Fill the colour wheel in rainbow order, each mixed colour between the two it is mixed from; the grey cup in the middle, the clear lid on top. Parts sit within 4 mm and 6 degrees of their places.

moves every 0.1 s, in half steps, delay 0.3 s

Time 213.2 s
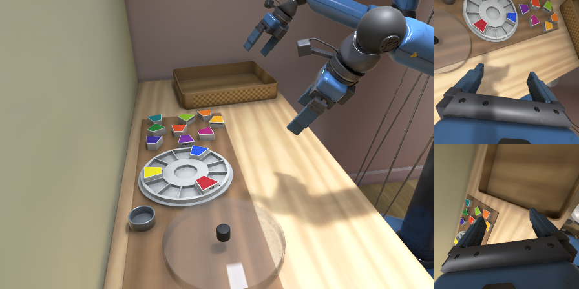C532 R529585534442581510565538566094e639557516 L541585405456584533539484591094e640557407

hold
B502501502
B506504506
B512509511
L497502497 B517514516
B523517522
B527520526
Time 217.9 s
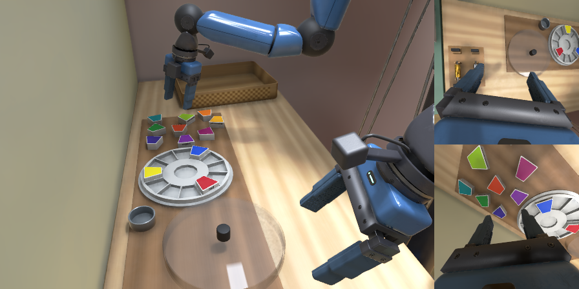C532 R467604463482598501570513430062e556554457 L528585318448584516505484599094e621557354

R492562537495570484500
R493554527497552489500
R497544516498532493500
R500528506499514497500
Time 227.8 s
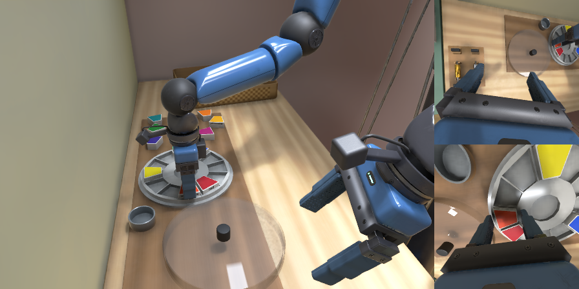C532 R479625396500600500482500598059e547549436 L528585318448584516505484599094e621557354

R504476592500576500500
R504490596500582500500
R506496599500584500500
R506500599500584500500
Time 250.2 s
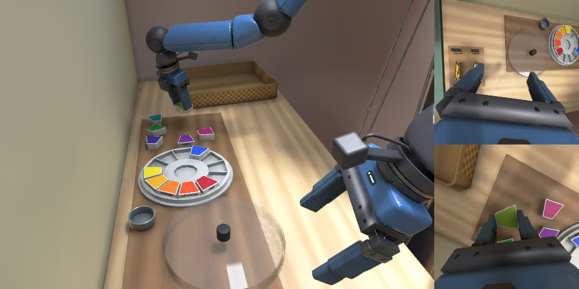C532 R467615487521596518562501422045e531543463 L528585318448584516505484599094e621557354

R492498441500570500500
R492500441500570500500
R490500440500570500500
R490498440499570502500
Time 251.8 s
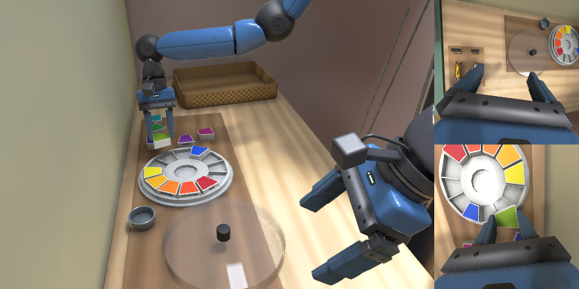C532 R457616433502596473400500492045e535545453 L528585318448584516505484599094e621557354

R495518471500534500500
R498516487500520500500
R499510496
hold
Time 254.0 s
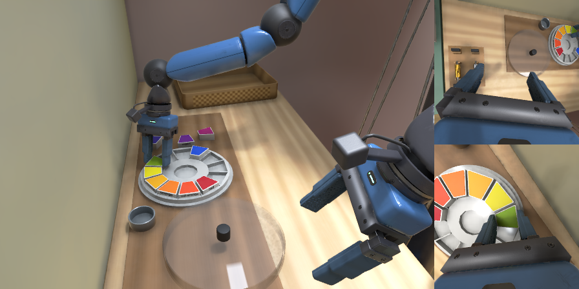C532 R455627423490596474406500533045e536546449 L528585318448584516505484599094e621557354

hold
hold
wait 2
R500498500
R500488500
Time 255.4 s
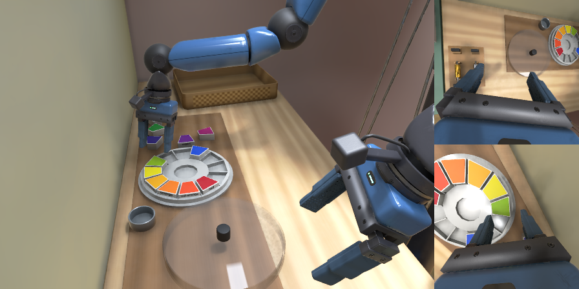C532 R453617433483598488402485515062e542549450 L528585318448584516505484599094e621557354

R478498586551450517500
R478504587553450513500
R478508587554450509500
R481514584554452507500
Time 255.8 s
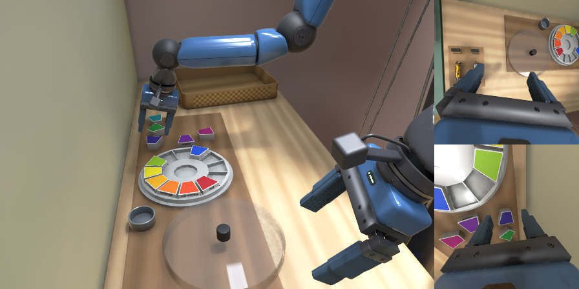C532 R449616452468594514408473471062e547551452 L528585318448584516505484599094e621557354

R483520579553454505500
R486524563544464502500
R490524545532474500500
R494518523517486499500
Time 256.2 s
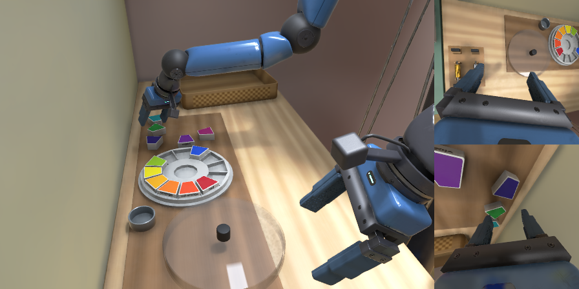C532 R445618470454581536428489432062e549552453 L528585318448584516505484599094e621557354

R498512508
R500506500502500501500
hold
hold
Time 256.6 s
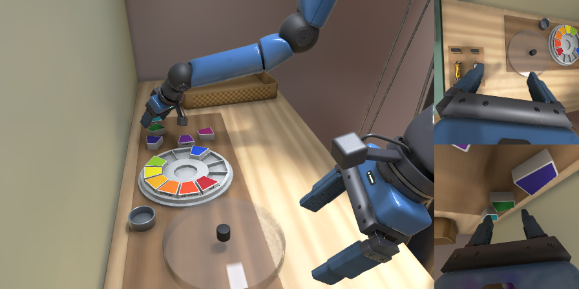C532 R443623477449576541437500422062e548551454 L528585318448584516505484599094e621557354

hold
R502506501
R502514501
R499518502
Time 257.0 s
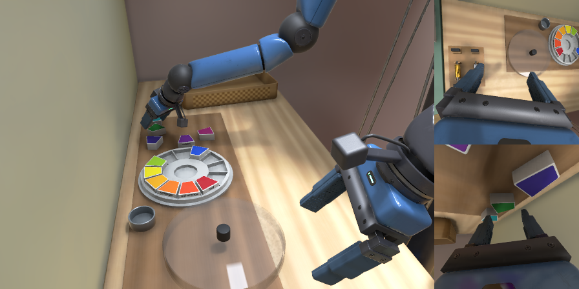C532 R443623477449575542437500422062e548551454 L528585318448584516505484599094e621557354

R500518500
R500514500
R500508500500498500479
hold
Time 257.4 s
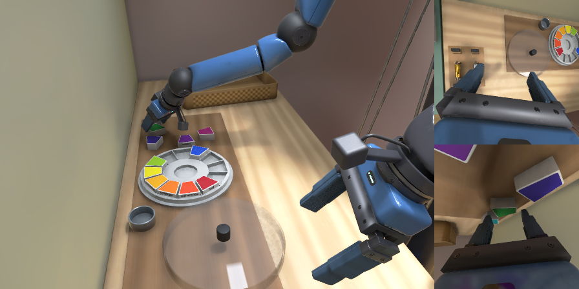C532 R443627477449575542437500423062e547551454 L528585318448584516505484599094e621557354

hold
R500500500
hold
hold
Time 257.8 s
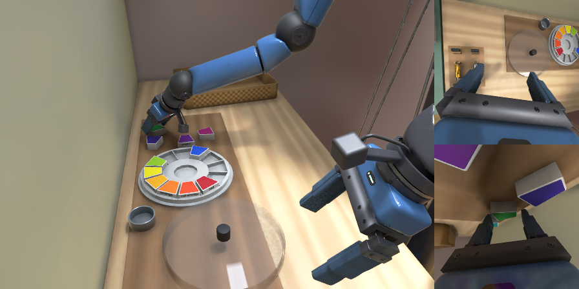C532 R443628477449575541437500422049e546551454 L528585318448584516505484599094e621557354

R500498500
R500488500500500500495
R500474500
R500460500
R503454497500498500500
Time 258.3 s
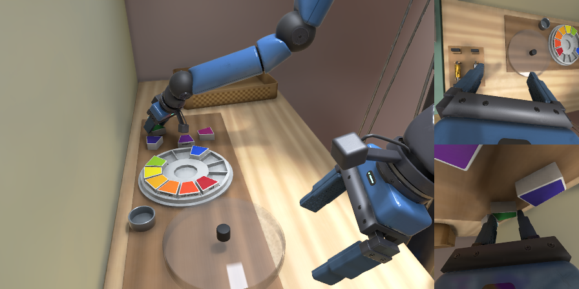C532 R443627477449575541437500422045e547551454 L528585318448584516505484599094e621557354

R506454487500488500500
R509458473499476502500
R515474454500460500500
R520488439500448500500
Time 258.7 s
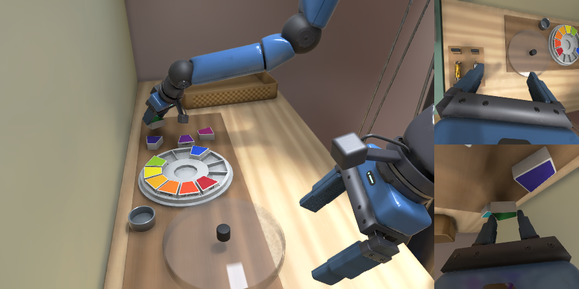C532 R444617475447575539441500419045e552553454 L528585318448584516505484599094e621557354

R524496432500440500500
R525500430500438500500
R525500428499438502500
R525500428500436500500
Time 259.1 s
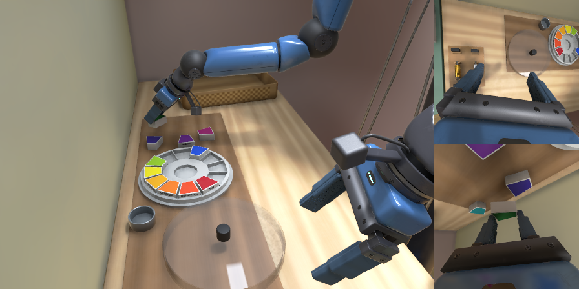C532 R448614463437576517474500403045e564555455 L528585318448584516505484599094e621557354

R525502428500436500500
R525504428498436499500
R527508429500438500500
R527514435500442500500
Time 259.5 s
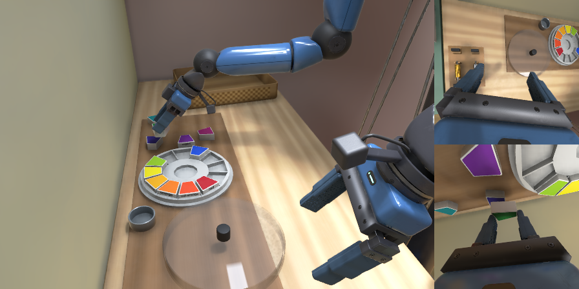C532 R453614447436575486521500402045e570556455 L528585318448584516505484599094e621557354

R521518450500454500500
R513518466500468500500
R508514482500484500500
R504510495500494500500
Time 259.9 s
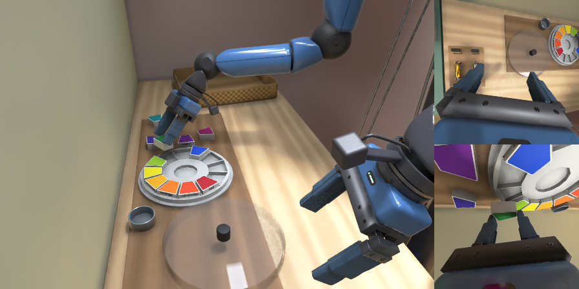C532 R459617433447575461559501419045e568556455 L528585318448584516505484599094e621557354

hold
hold
R500500500
R500500500
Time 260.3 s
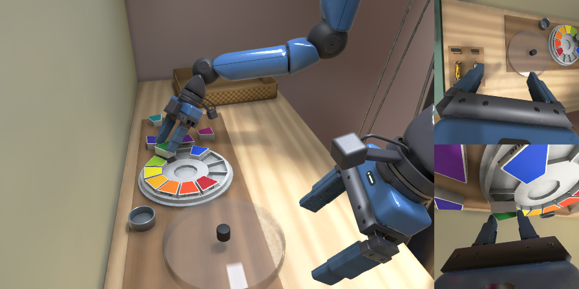C532 R460619431450575457566500425045e567556455 L528585318448584516505484599094e621557354

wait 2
R502504501500502500500
R501510503
R502516501
R500520500
R500520500
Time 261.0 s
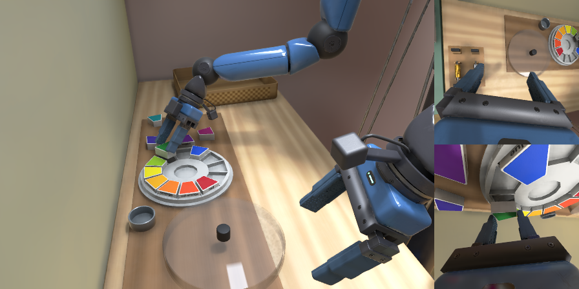C532 R460620431450575458565501424045e567556455 L528585318448584516505484599094e621557354

R499518502
R500512500
R500506500
hold
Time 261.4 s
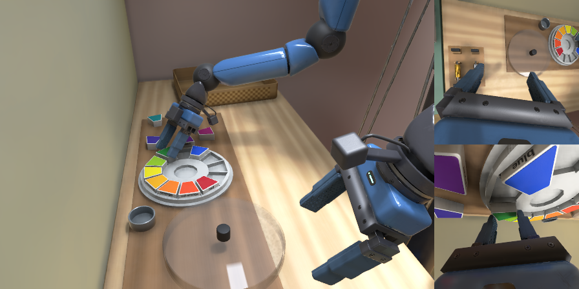C532 R460625431450575457565500424045e565556455 L528585318448584516505484599094e621557354

R502502501
hold
hold
R500502500501500498514
hold
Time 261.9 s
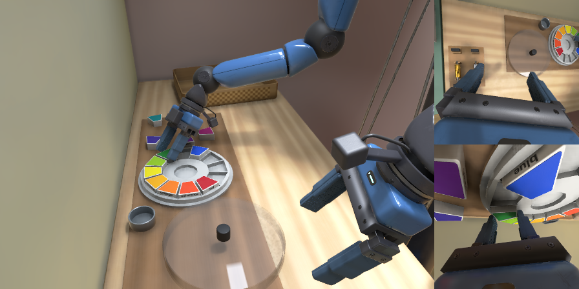C532 R460625431449575457565500424045e565556455 L528585318448584516505484599094e621557354

R502502501500500500500
hold
hold
hold
R500494500
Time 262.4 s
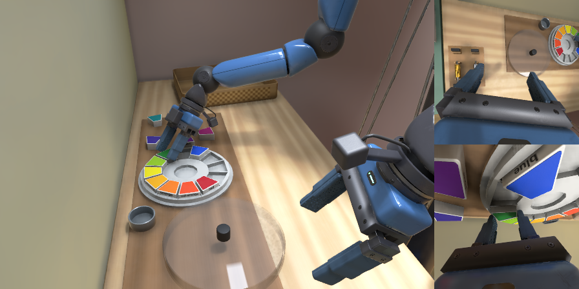C532 R460626431450575457565500424053e565556455 L528585318448584516505484599094e621557354

R500484500
R498474508500502500500
R493468521500504500500
R485468546500506500503
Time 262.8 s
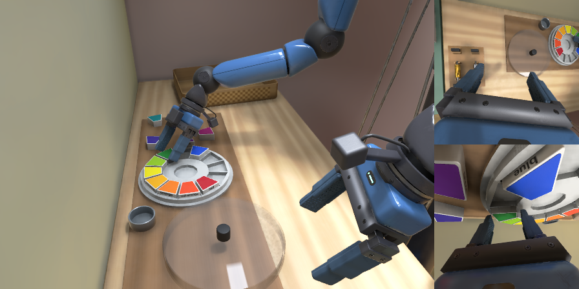C532 R460625431450575457565500424059e565556455 L528585318448584516505484599094e621557354

R473468577500512500500
R465474602500516500500
R463486614500516500500
R461498620501518498500
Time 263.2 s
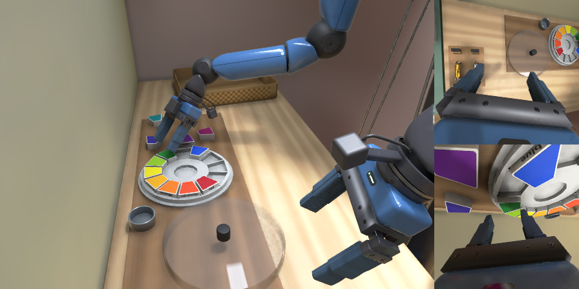C532 R457618439448575460562500421059e565556456 L528585318448584516505484599094e621557354

R458504621501518498500
R462510618500518500500
R462516616502518501500
R467522601502516501500
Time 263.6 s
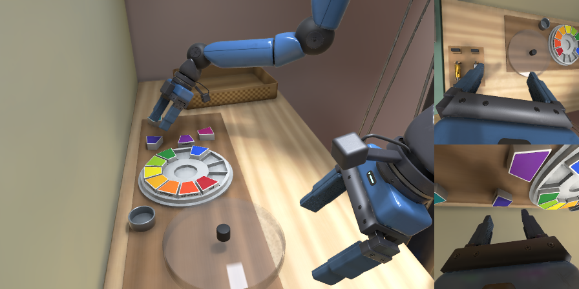C532 R449616464444576466551500414062e555553463 L528585318448584516505484599094e621557354

R476524574500512500500
R487522546500508500500
R493514521
R498506506503502499500
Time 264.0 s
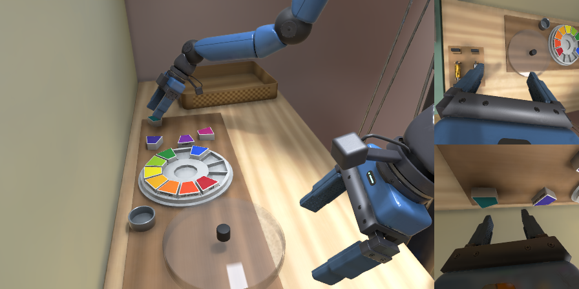C532 R442620488440575473540500408062e544548472 L528585318448584516505484599094e621557354

hold
hold
hold
hold
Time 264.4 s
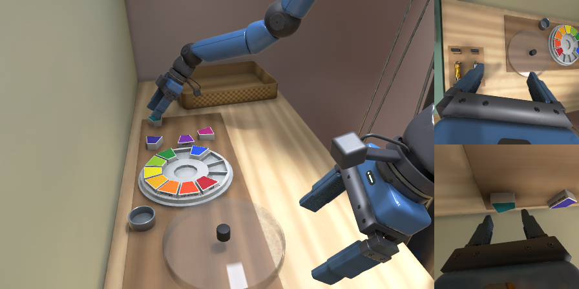C532 R440623492440576475538500407062e541546474 L528585318448584516505484599094e621557354

R500508500
R501516498
R501518498
R500518500
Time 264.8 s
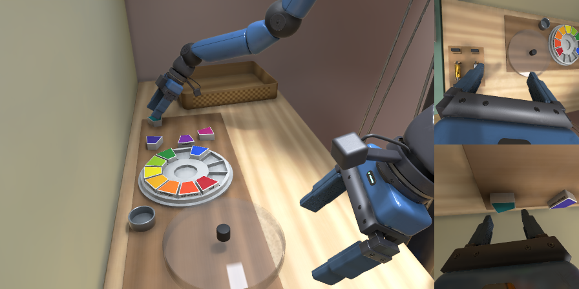C532 R440623492440576476538500407062e541546474 L528585318448584516505484599094e621557354

R502514501
R502508501500500500479
hold
hold
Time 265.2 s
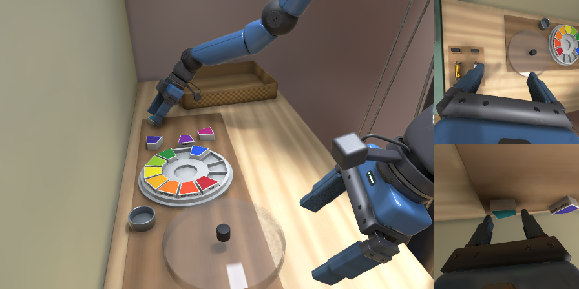C532 R440627492440576475538500407062e539545475 L528585318448584516505484599094e621557354

hold
hold
hold
R500498500
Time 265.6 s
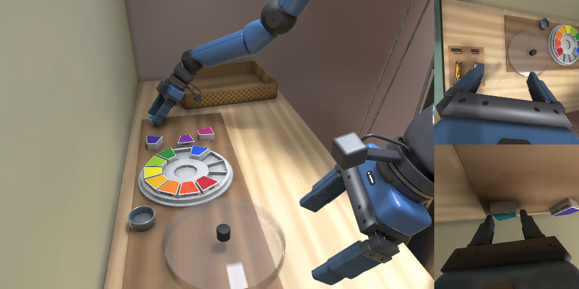C532 R440628492440576476538500407045e539545475 L528585318448584516505484599094e621557354

R500486500500500500495
R500472500
R501462498
R504456495
R511454480499502502500
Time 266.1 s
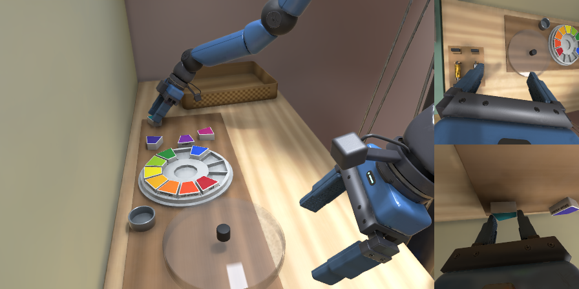C532 R440626492440576476538500407045e541546474 L528585318448584516505484599094e621557354

R521460461499504502500
R535474431500506500500
R546486410498508499500
R552496397497510501500
